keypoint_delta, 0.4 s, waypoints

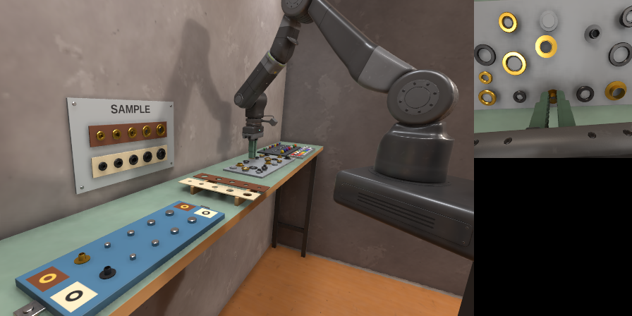R 74 208 1016, 1 100 0, -47 0 -89, 11. Base. Camera 244, 1 22 98, 100 -5 0

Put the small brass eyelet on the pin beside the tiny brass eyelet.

R469473424494500491504500509 B500500500
